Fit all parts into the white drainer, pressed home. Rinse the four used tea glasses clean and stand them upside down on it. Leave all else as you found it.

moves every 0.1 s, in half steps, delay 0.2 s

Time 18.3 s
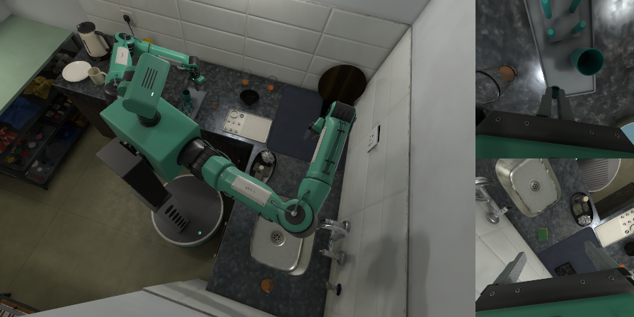C565 R592719369499600499421500562110e552679286 L446820527500600500422500563011e361730518

L598498453
L598500450
L595498450
L593498450
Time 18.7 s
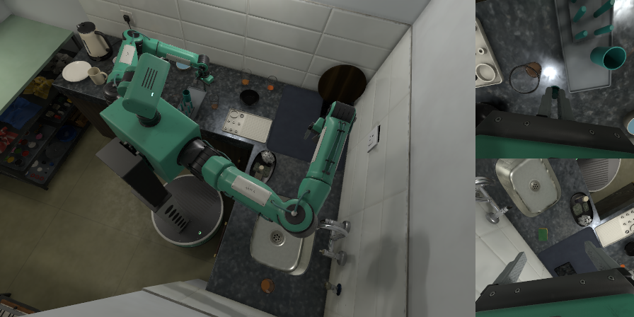C565 R592719369499600499421500562110e552679286 L464814519500600500422500563011e376728520

L591498452
L596498453
L596498453
L594498452
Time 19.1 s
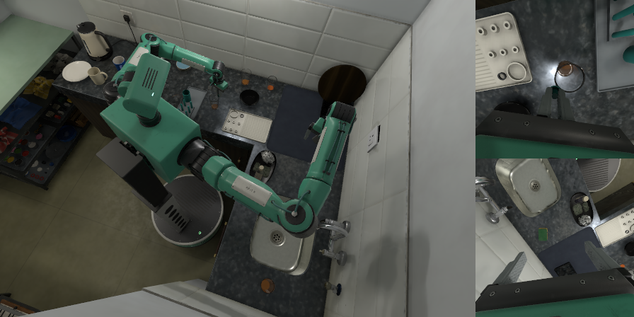C565 R592719369499600499421500562110e552679286 L485814508500600500422500563011e397731519

L594498452
L591502452
L573522460
L553546472
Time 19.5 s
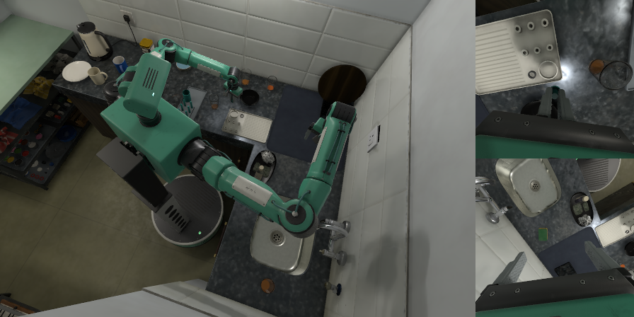C565 R593719369499600499421500562110e552679286 L507814498499600500422500563011e418734512

L527566487
L505578497
L496574502
L496560502
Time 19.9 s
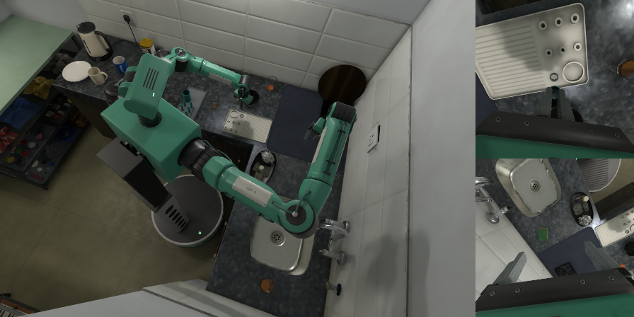C565 R593719369499600499421500562110e552678286 L520823491499600500422499563011e432740503

L497530500
L497508497
hold
hold
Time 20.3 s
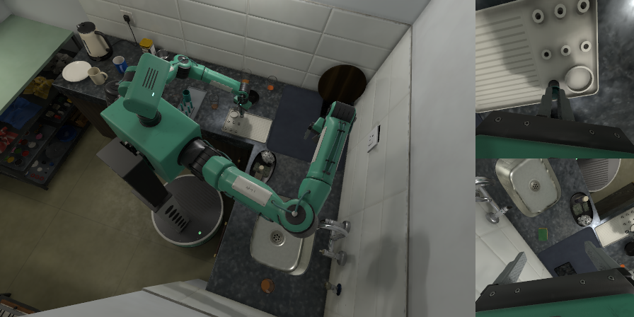C565 R592719369499600499421500562110e552679286 L520837492500600500422500563011e433747500

hold
hold
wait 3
L495502496
L495506493
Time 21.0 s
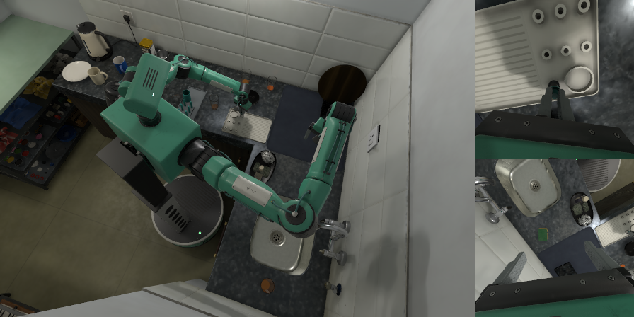C565 R592719369499600499421500562110e552679286 L520836492500600500422500563011e433747500

L497508495
L497506497
L496508499
L496514502
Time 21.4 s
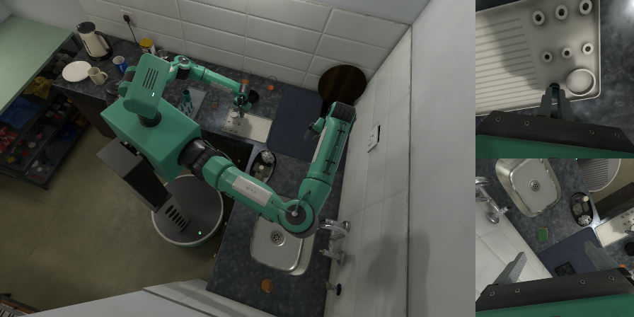C565 R592719369499600499421500562110e552679286 L520838491500600500422500563011e433748500

L497518500
L496524499
L496536499
L496548499
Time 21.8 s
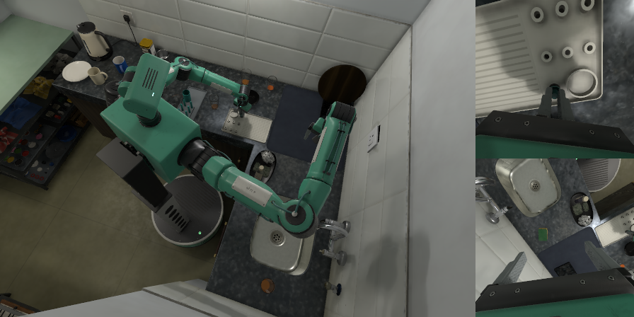C565 R592719369499600499421500562110e552678286 L520840491500600501422500563011e434749499

L494550498
L493548496497500500500
hold
hold
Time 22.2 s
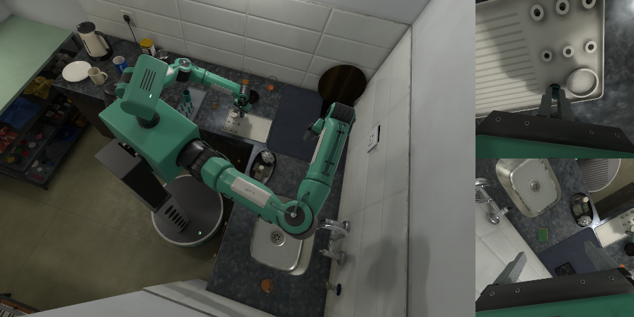C565 R592719368499600500421500562110e552678286 L520840491500600501422499563011e435750498

hold
hold
L493516496
L493500496498500499515
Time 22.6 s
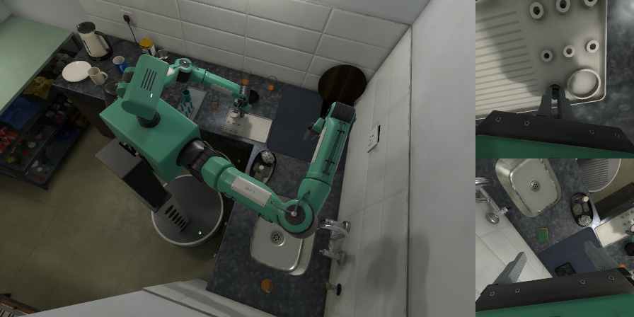C565 R592719368499600499421500562110e552678287 L520842491500600500422500563011e435751497

L493498496
L493498496500500500500
hold
L495490496
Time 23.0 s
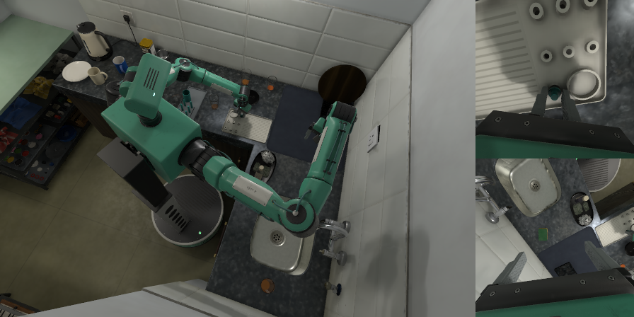C565 R593720369499600499421500562110e552678286 L520842491500600500422500562026e434751498

L497474500
L497452500
L497428500
L494408500500500500504
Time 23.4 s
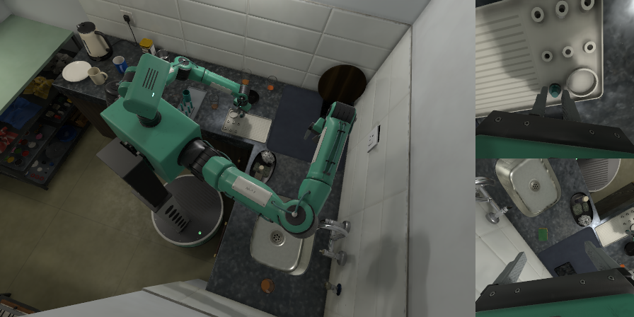C565 R592719369499600499421500562110e552679286 L519838491500600500422500562026e433749499

L482408500
L462422504500502500500
L433456511
L408486516499502502500e424480540
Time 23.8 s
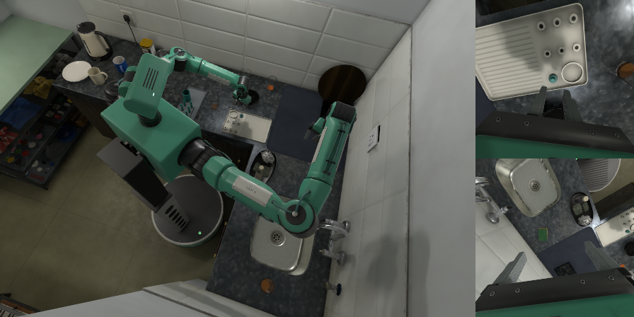C565 R593719369499600499421500562110e552678286 L517820491500600500422500563030e430739505

L396500517499504502500
L396500517500504500500
L398500515500504500500
L398500515499504502500
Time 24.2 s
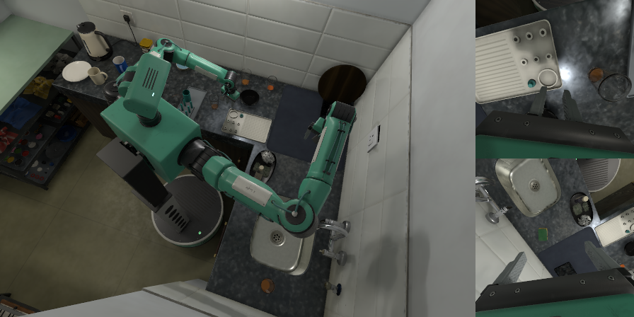C565 R592719369499600499421500562110e552678286 L497816494500600500424500565030e413734514

L398500515499504502500
L396500517500504500500
L396500517
L396500517500502500500
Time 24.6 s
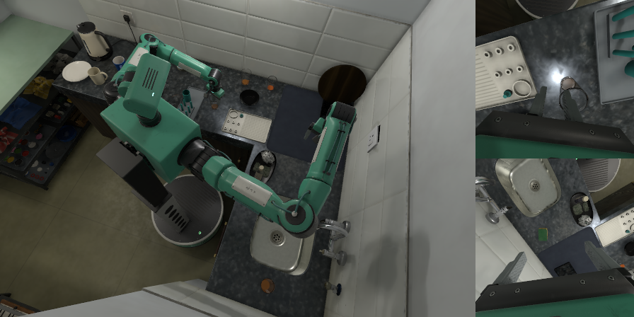C565 R592719369499600499421500562110e552679286 L475816498500600500426500567030e392732519

L398500515499504502500
L399500516499504502500e410486491
L396502517500504500500e404480486
L402504516500504500500
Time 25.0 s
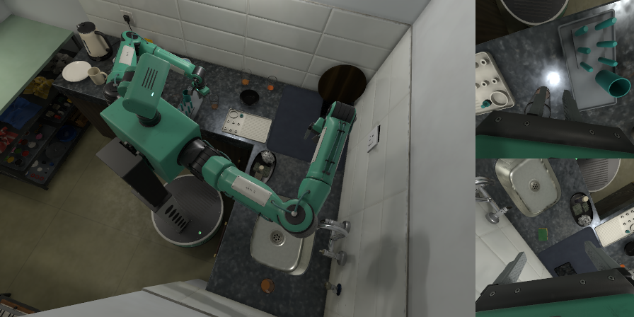C565 R592719369499600499421500562110e552679286 L453816501500600500427500569030e370730520

L430516511
L459530505
L485524503
hold
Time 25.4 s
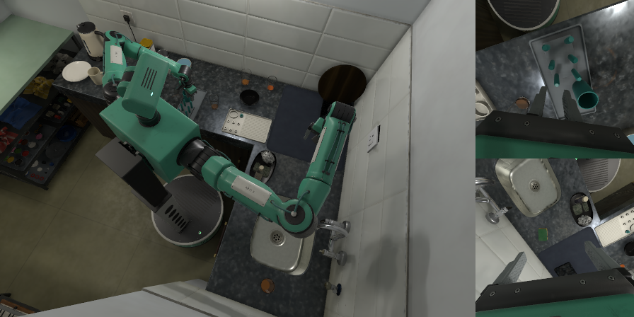C565 R592719369499600499421500562110e552679286 L435819504500600500429500570030e351727516

hold
hold
hold
hold
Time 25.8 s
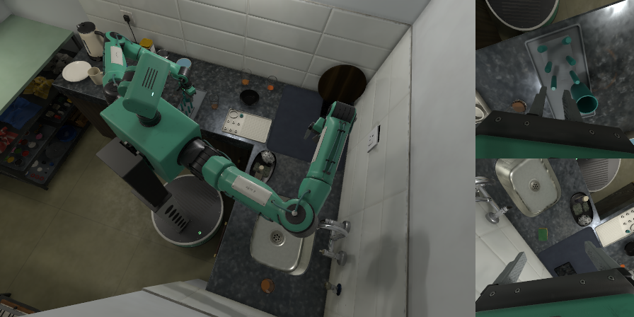C565 R593719369499600499421500562110e552678286 L434821505500600500429500570030e350728516

hold
L500500500
L500500497
hold
hold
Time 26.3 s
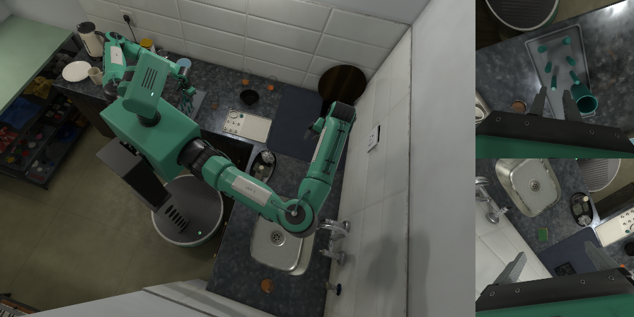C565 R592719369499600499421500562110e552679286 L434821505500600500429500570030e350728516

hold
L492498482500504500500
L487498463500506500500
L485500456500506500500
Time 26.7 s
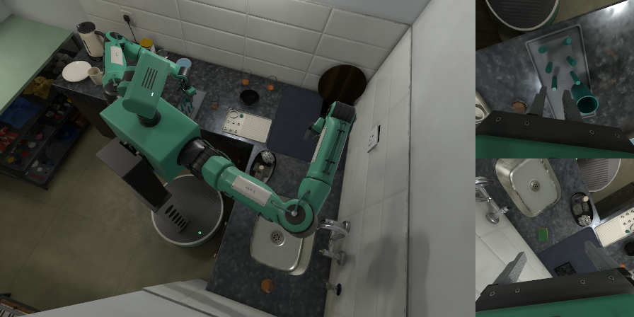C565 R592719369499600499421500562110e552679286 L434821504500600500429500570030e350728516

L485500459500506500500
L491500474
hold
hold
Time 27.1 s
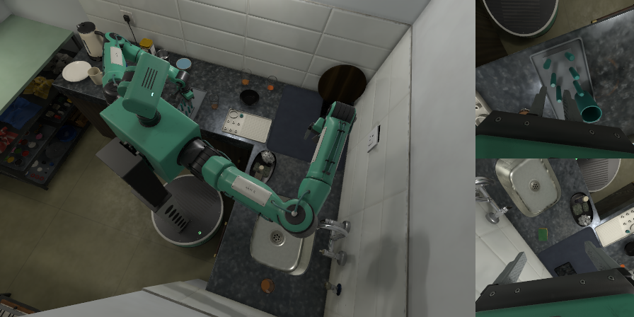C565 R592719369499600499421500562110e552679286 L432821496500600500432500573030e349729515

L497498500
L497502500
L497526500
L498552499
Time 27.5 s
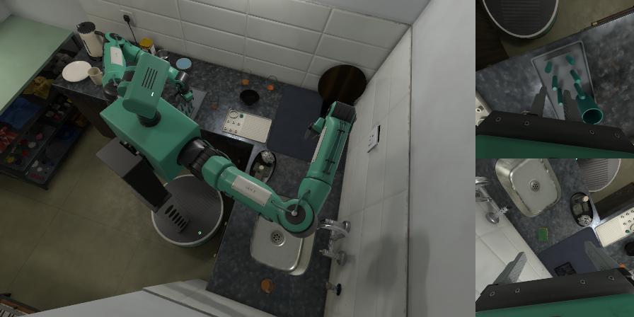C565 R592719369499600499421500562110e552678286 L432821495500600500432500574030e349729515

L500560500
L500552500
L497530500
hold
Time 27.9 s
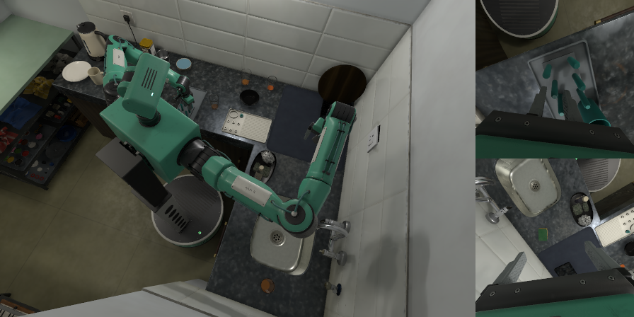C565 R592719369499600499421500562110e552679286 L432831495500600500432500574030e352734515

hold
L497498497500502500470
hold
hold
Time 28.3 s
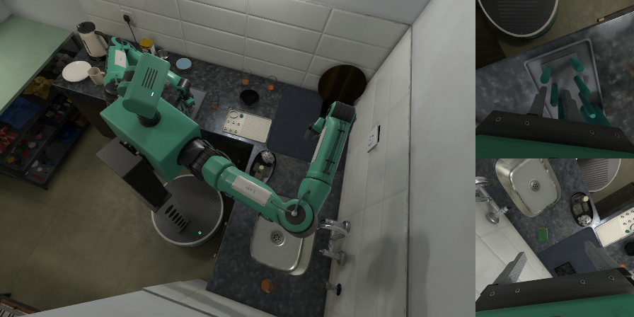C565 R592719369499600499421500562110e552679286 L432835495500600500432500574030e352736515

L497500500
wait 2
L497496500
L497472500
L504446498e496472505
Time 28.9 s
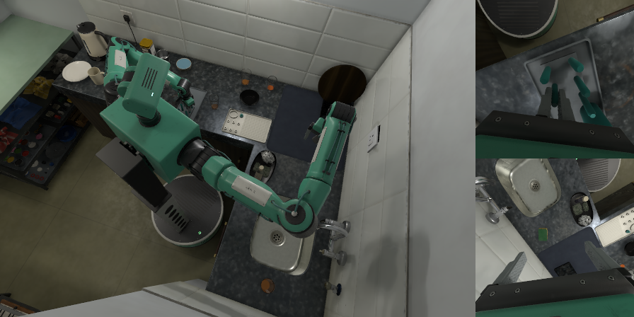C565 R592719369499600499421500562110e552679286 L432835495500600500433500574012e352735515

L533442489e526476512
L565452482e561492518
L590472477500500500500e591504520
L603490475
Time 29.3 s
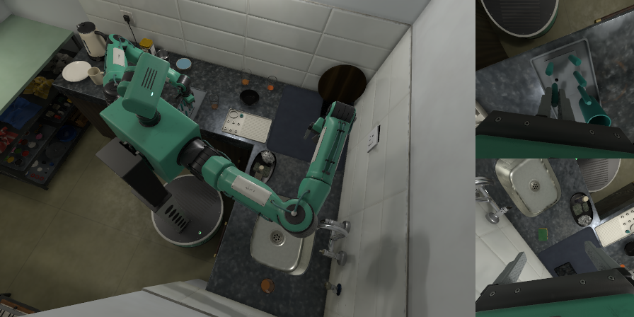C565 R592719369499600499421500562110e552678286 L435826494500600500433500574012e354731516

L606498472
L606498472
L604498473
L603498472
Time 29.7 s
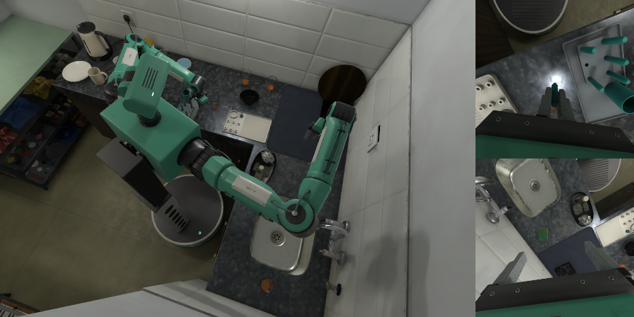C565 R593720369499600499421500562110e552678286 L457823489499600500433500574012e376734519

L604498473
L607498473
L606498475
L604498473
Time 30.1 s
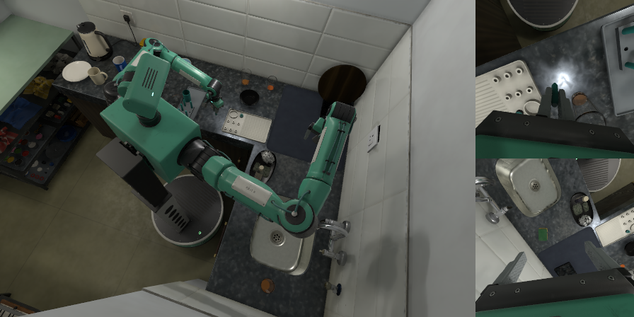C565 R592719369499600499421500562110e552679286 L480822483499600500433500574012e399738517

L601498474
L596502474
L568520482
L536536491
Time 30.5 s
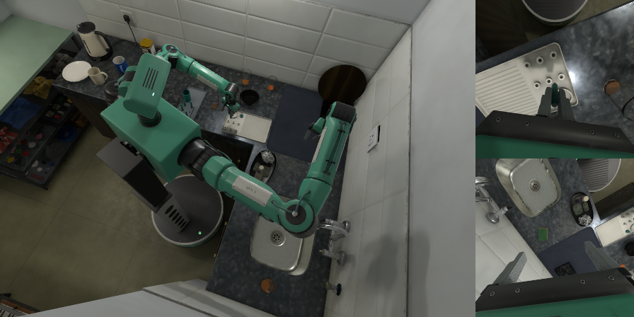C565 R593719369499600499421500562110e552679286 L504823478499600500433500574012e421740509

L511528499
L499508502
hold
hold
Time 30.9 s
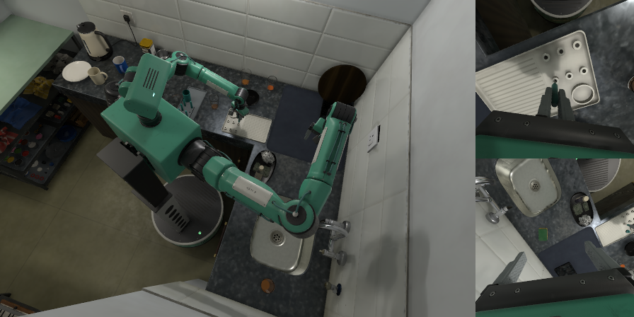C565 R593719369499600499421500562110e552678286 L515828475500600500433500574012e431744503

L495504496
L494510495
L494510498
L494506500
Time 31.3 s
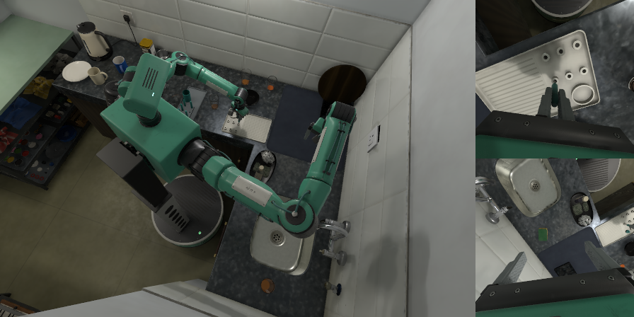C565 R592719369499600499421500562110e552678286 L515829475500600500433500574012e431744503

L496506499
L497508500
L496504499
L495502496
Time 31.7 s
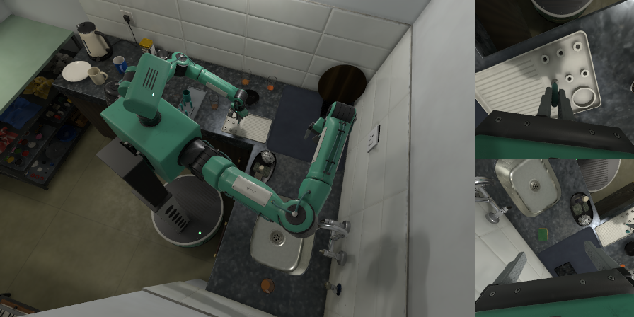C565 R592719369499600499421500562110e552678286 L514831475500600500433500574012e431746502

L500502497
L501502498
L499502502
L497502503
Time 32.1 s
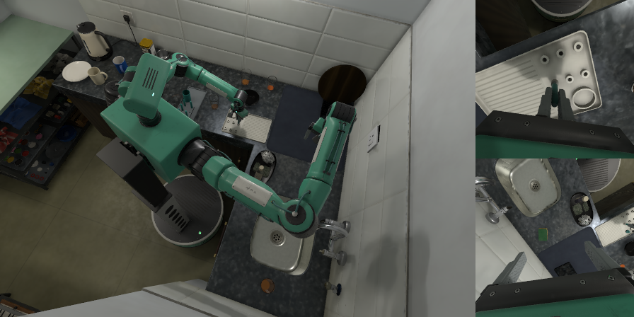C565 R592719369499600499421500562110e552678286 L514832474500600501433500574012e431746502

L496502502
L493502499
L494502498
L496504499
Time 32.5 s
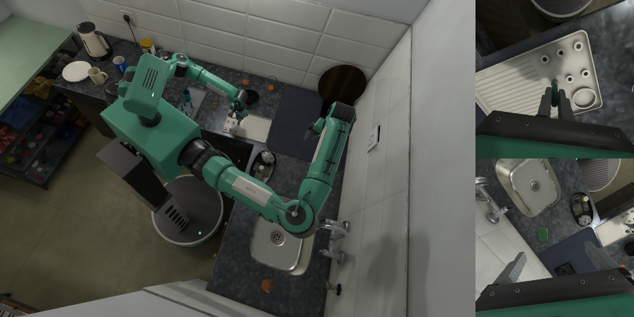C565 R592719369499600499421500562110e552678286 L514832475500600500433500574012e431746502

L498508499
L498510499
hold
hold
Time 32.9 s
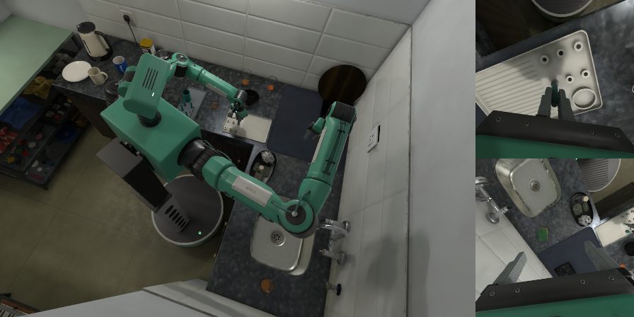C565 R592719369499600499421500562110e552678286 L514832475500600500433500574012e431746502

L497518500
L497528500
L497534500
L497538500
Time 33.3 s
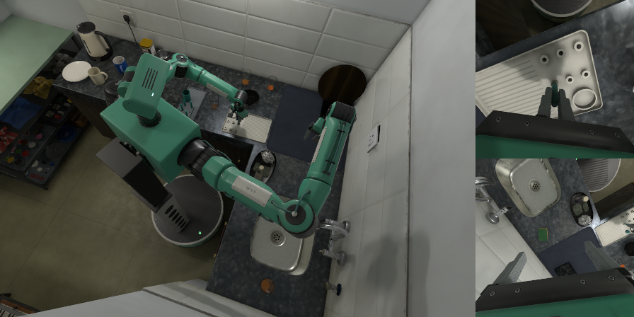C565 R592719369499600499421500562110e552678286 L514833475500600500433500574012e431747502

L497536500
L497534500
L497520500
L496506499498500499514
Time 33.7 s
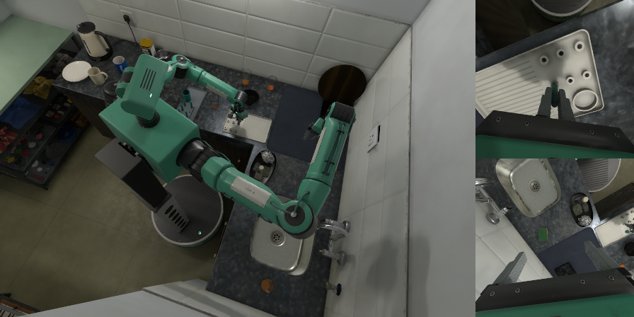C565 R592719368499600500421500562110e552678286 L514834475500600500433499574012e432748501

L496504499
L498494499
L496468499
L494446498
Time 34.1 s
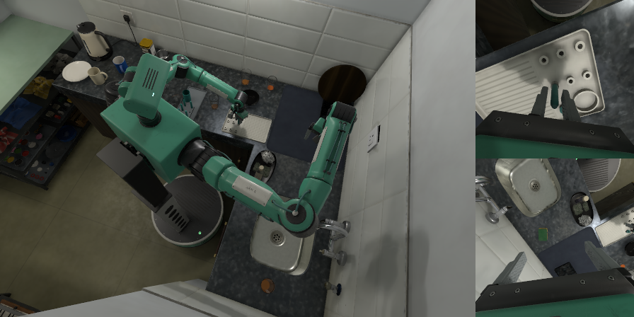C565 R593720369499600499421500562110e552678286 L515835475499600500433500574026e431748501

L493424499
L485412505500500500504
L450440518500504500500
L416478531500510500500
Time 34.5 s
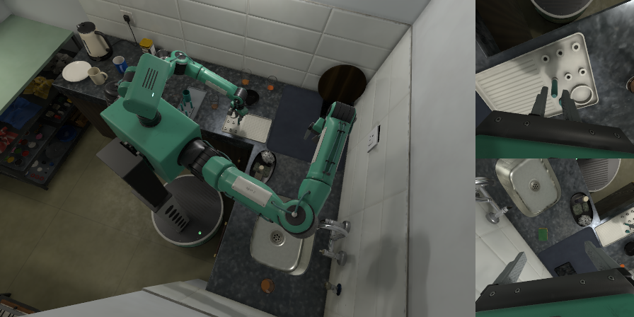C565 R592719368499600499421500562110e552679286 L514824474500600500433500574026e430742504

L401496536500512500500
L398498536499512502500
L398500536499510502500
L401500536500510500500e410482525
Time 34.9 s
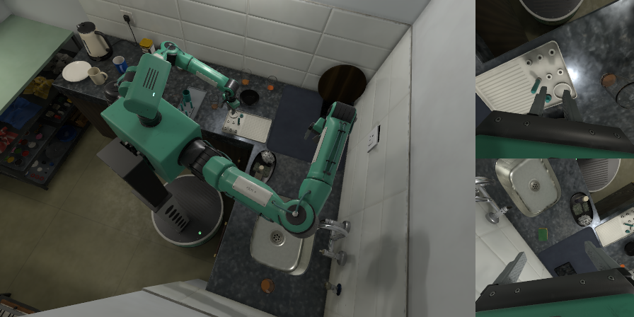C565 R592719369499600499421500562110e552678286 L499817480501600500437500578030e415736513

L402500535500512500500
L404498536500512500500
L399500538502510501500
L399500538502510501500
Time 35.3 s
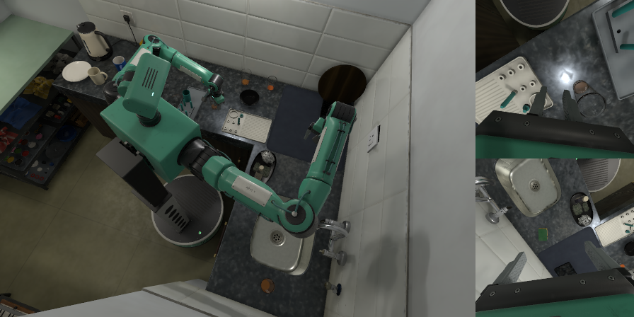C565 R592719369499600499421500562110e552679286 L478816488501600500444501583030e394732519

L398500536499512502500
L399500538499512502500
L402500535500510500500
L408504534500510500500
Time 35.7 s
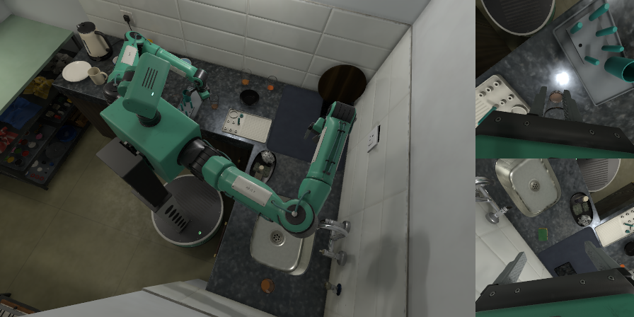C565 R592719369499600499421500562110e552679286 L455817497500600500452500588030e371729520

L431518525502508501500
L460530513e477502493
L482524506e496502499
L496506502500500500500
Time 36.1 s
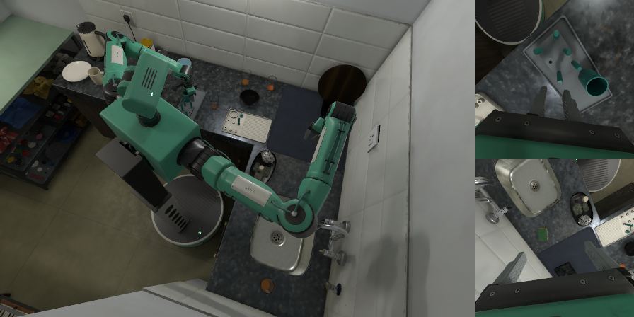C565 R592719369499600499421500562110e552679286 L437818504500600500458500591030e352727516

hold
L498498499
L498504499
L498528499
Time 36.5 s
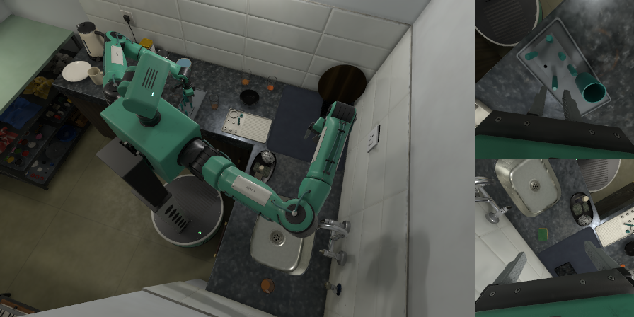C565 R593719369499600499421500562110e552679286 L435821504500600500459500591030e351728516

L498552499
L500558500
L500552500
L497530500
